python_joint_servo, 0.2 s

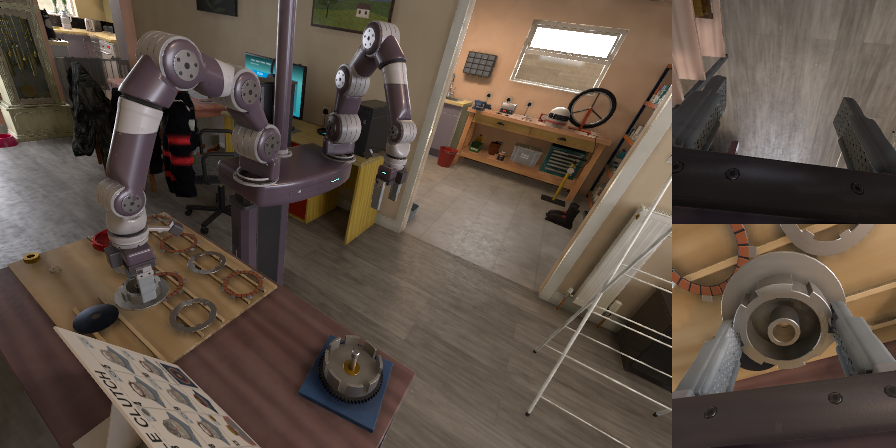R joints 80 29 30 98 0 22 12, 123 -554 121, 0 -1 -100, 100 -4 0, 77. L joints -16 3 24 121 0 31 17, 333 107 239, 0 0 -100, 0 100 0, 94. Torso joints 788. Base. Camera 750 -718 665, -50 70 -51, 75 65 15
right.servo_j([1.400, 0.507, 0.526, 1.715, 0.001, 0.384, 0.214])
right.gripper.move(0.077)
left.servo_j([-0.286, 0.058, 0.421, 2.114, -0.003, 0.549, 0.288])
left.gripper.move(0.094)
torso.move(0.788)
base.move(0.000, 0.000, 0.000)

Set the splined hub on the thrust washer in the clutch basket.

right.servo_j([1.260, 0.467, 0.541, 1.763, 0.021, 0.366, 0.284])
right.gripper.move(0.067)
left.servo_j([-0.284, 0.057, 0.421, 2.115, -0.001, 0.549, 0.285])
